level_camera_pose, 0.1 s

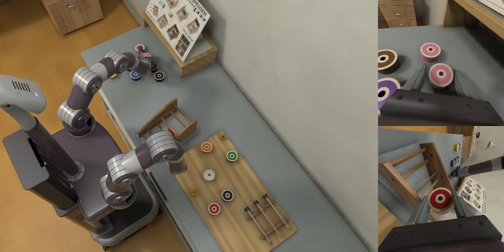R -63 1384 619, -22 49 84, -37 -84 39, 55. L -209 1521 1171, -4 58 81, 100 0 5, 69. Base. Camera 1548, 2 90 43, 100 -2 0
R484846405478549584463416539055 L448880543496558581600500505069 B500500500

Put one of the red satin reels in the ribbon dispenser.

R478848409471555578431431522046
